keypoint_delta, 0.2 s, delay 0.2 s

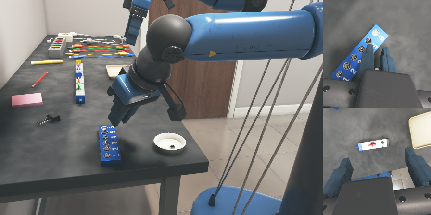R -91 135 832, -27 96 -4, -17 0 99, 94. L -77 251 505, -42 82 39, 70 2 72, 15. Camera 1049, 2 40 91, 100 -6 0

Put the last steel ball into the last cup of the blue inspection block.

R501500500 L586499472525505503516503514
